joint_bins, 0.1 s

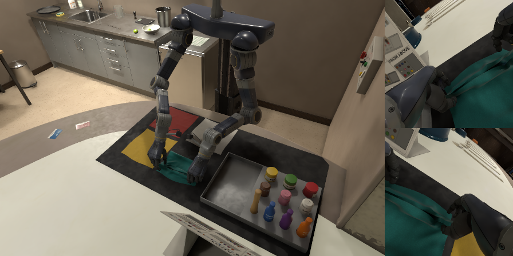R joints -7 47 -60 53 18 -50 49, 580 108 22, -1 13 -99, 97 24 2, 20, tips 15 22 125, 15 71 126, 6 43 74, -10 40 66, -22 39 60. L joints 65 21 -66 87 16 -57 17, 528 282 21, 5 -11 -99, -98 -22 -2, 20, tips 15 -22 124, 16 -72 125, 6 -43 74, -10 -40 66, -21 -39 60. Torso joints 791. Base. Camera 1011 797 989, -51 -53 -67, -69 72 -4

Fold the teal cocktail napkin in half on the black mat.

128 128 128 127 128 129 128 53 128 128 128 128 128 128 128 128 128 128 128 128 128 128 128 129 127 128 128 128 129 127 55 128 128 128 128 128 128 128 128 128 128 128 128 128 128 128 128 128 128 128
